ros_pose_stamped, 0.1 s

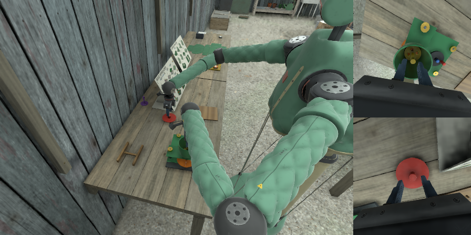R 783 -136 63, 0 0 -100, -4 -100 0, 46. L 576 236 200, 0 0 -100, 23 -97 0, 28. Base. Camera 484 890 944, 17 -73 -66, -97 -24 2
right_pose: {position: {x: 0.7829, y: -0.1362, z: 0.0630}, orientation: {x: -1.000, y: 0.019, z: 0.000, w: 0.001}}
right_gripper: {position: 0.0464}
left_pose: {position: {x: 0.5755, y: 0.2360, z: 0.1999}, orientation: {x: 0.993, y: 0.115, z: -0.001, w: 0.002}}
left_gripper: {position: 0.0284}
base: {forward: 0.0000, left: 0.0000, turn_left: 0.000}

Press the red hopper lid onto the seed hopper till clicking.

right_pose: {position: {x: 0.7831, y: -0.1364, z: 0.0629}, orientation: {x: -1.000, y: 0.019, z: 0.000, w: 0.001}}
left_pose: {position: {x: 0.5658, y: 0.2577, z: 0.2224}, orientation: {x: 0.992, y: 0.130, z: 0.000, w: 0.001}}
